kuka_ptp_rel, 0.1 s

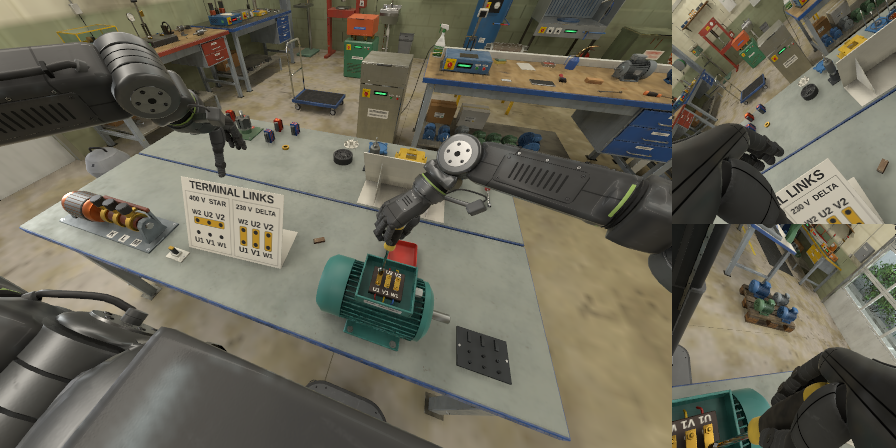R joints 95 25 -100 90 130 -68 -75, 448 3 402, 2 1 -100, -64 77 0, 22, tips 13 21 104, 18 53 105, 3 59 105, -10 51 102, -23 53 92. L joints 8 109 4 124 84 -64 53, 444 370 527, 0 0 -100, -98 -21 0, 81, tips 13 10 103, 18 -89 104, 3 -90 105, -11 -90 102, -24 -88 86. Torso joints 935. Base. Camera 127 28 801, 61 21 -77, 33 -94 0

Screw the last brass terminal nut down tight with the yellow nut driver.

R: PTP_REL {A1 2.71, A2 2.06, A3 -3.42, A4 4.95, A5 -3.22, A6 8.73, A7 12.09}
R: GRIP(6.2)
L: PTP_REL {A1 -0.06, A2 -0.03, A3 -0.04, A4 0.03, A5 -0.10, A6 0.05, A7 0.06}
